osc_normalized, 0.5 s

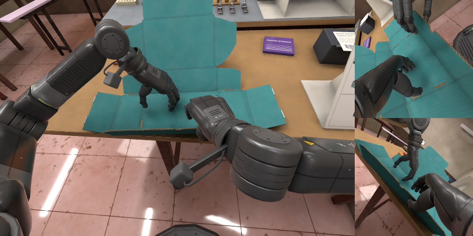R 414 99 848, 29 24 -93, 70 61 37, 32, tips 15 26 124, 21 73 125, 4 73 126, -12 74 122, -27 76 109. L 475 240 805, -6 18 -98, -34 92 20, 63, tips 15 -9 124, 21 -88 125, 4 -86 126, -12 -86 121, -28 -87 109. Base. Head 21 41. Camera 186 31 1202, 53 27 -80, 35 -93 -8

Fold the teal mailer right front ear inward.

[-0.048, -0.014, -0.015, 0.035, -0.051, 0.051, 0.23, -0.001, -0.028, 0.006, 0.000, 0.000, 0.000, 0.000, 0.000, 0.000, 0.000, 0.000, 0.000, 0.000, 0.000, 0.000, 0.001, -0.003, 0.001, 0.000, 0.000, 0.000, -0.29, 0.000, 0.000, 0.000, -0.001, 0.023, 0.005, -0.005, 0.009, -0.005, 0.000, 0.000, 0.000, 0.000, 0.000, 0.000, 0.000, 0.000, 0.000, 0.000, 0.000]
